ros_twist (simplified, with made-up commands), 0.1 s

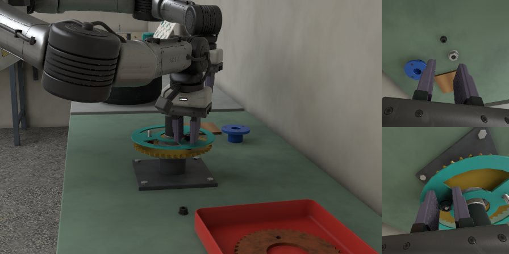R 485 -193 111, 2 7 -100, -95 32 0, 23. L 534 45 162, 0 0 -100, -93 38 0, 30. Base. Camera 419 -1238 418, 7 96 -27, 100 -6 3

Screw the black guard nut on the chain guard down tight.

right_twist: {linear: {x: 0.023, y: 0.001, z: 0.000}, angular: {x: 0.00, y: 0.01, z: 2.08}}
right_gripper: {position: 0.023}
left_twist: {linear: {x: 0.000, y: 0.000, z: 0.000}, angular: {x: 0.00, y: 0.00, z: 0.00}}
left_gripper: {position: 0.030}
cmd_vel: {linear: {x: 0.000, y: 0.000}, angular: {z: 0.00}}
